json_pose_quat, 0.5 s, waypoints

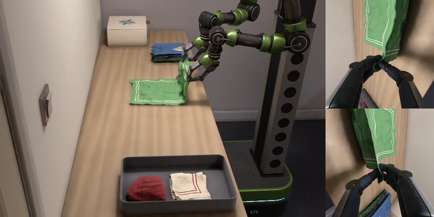R 408 -36 132, 71 0 -70, 70 -1 71, 0, tips 0 -4 145, 12 4 146, -12 3 146. L 410 193 133, 72 -1 -70, -70 0 -72, 0, tips 0 5 146, 12 -3 147, -12 -4 147. Base. Camera 669 1771 914, -7 -86 -51, -100 8 1
{"right": {"position": [0.408, -0.036, 0.132], "rotation": [0.272, 0.654, 0.651, 0.275], "gripper": 0.000, "thumb": [0.000, -0.004, 0.145], "index": [0.012, 0.004, 0.146], "middle": [-0.012, 0.003, 0.146]}, "left": {"position": [0.410, 0.193, 0.133], "rotation": [0.273, -0.650, 0.653, -0.277], "gripper": 0.000, "thumb": [0.000, 0.005, 0.146], "index": [0.012, -0.003, 0.147], "middle": [-0.012, -0.004, 0.147]}, "base": [0.000, 0.000, 0.000]}

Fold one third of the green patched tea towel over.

{"right": {"position": [0.523, -0.040, 0.206], "rotation": [0.258, 0.661, 0.655, 0.260], "thumb": [0.000, 0.019, 0.131], "index": [0.012, -0.015, 0.136], "middle": [-0.012, -0.017, 0.135]}, "left": {"position": [0.525, 0.190, 0.206], "rotation": [0.260, -0.656, 0.658, -0.264], "thumb": [0.000, -0.021, 0.129], "index": [0.012, 0.019, 0.135], "middle": [-0.012, 0.018, 0.135]}}
